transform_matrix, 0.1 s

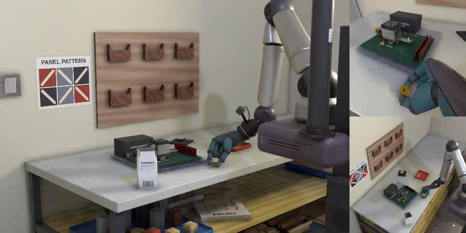R 396 110 15, -11 56 -82, 98 19 0, 8, tips 15 30 124, 16 62 125, 7 45 63, -10 43 56, -22 42 51. Base. Camera -819 1132 445, 81 -57 -17, -58 -82 0
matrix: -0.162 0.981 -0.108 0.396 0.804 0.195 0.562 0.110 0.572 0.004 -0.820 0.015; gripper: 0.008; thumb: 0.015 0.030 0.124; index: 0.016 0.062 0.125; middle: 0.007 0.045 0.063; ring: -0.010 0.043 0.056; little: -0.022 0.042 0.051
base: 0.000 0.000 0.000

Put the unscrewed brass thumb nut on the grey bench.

matrix: -0.162 0.981 -0.109 0.396 0.804 0.195 0.561 0.110 0.572 0.003 -0.820 0.014; gripper: 0.000; thumb: 0.016 0.035 0.123; index: 0.017 0.056 0.123; middle: 0.007 0.044 0.064; little: -0.021 0.042 0.051
